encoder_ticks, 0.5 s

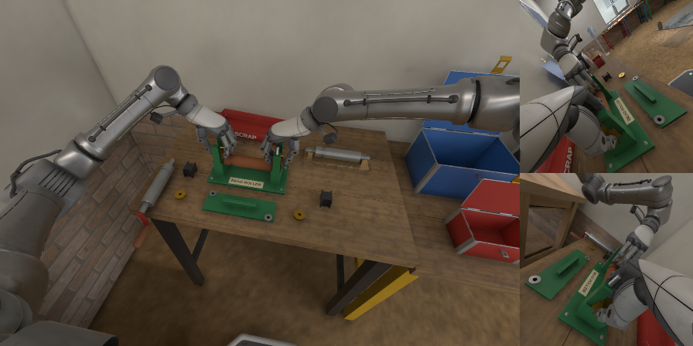R joints 88 41 -90 98 111 -34 -28, 622 41 94, 0 8 -100, 1 100 8, 24, tips 15 31 134, 25 71 136, 6 71 135, -11 71 132. L joints 44 48 -25 97 97 -86 -49, 626 221 95, 0 -8 -100, 6 99 -8, 24, tips 15 -30 134, 25 -70 135, 6 -70 135, -12 -69 132. Torso joints 673. Base. Head 9 47. Camera 135 15 571, 66 11 -74, 16 -99 0
3047,2513,1028,3163,3315,1661,1734,24,15,31,134,25,71,136,6,71,135,-11,71,132,2546,2592,1761,3153,3156,1064,1489,24,15,-30,134,25,-70,135,6,-70,135,-12,-69,132,673,0,0,2048,2155,2588

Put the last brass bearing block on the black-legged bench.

3094,2540,1055,3181,3353,1621,1748,9,16,49,129,24,59,132,6,66,133,-11,67,131,2593,2612,1783,3167,3195,1030,1537,9,17,-49,128,24,-60,132,6,-64,133,-11,-65,130,674,0,0,2048,2155,2588
